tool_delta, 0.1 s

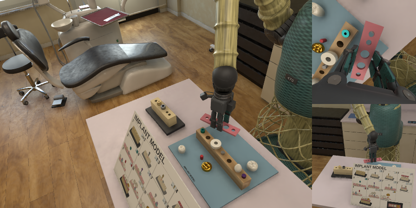R 183 701 638, 0 100 0, 66 0 75, 41. Base. Camera 794, -8 66 74, 99 12 0

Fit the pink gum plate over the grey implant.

R535493494500500460490 B500500500
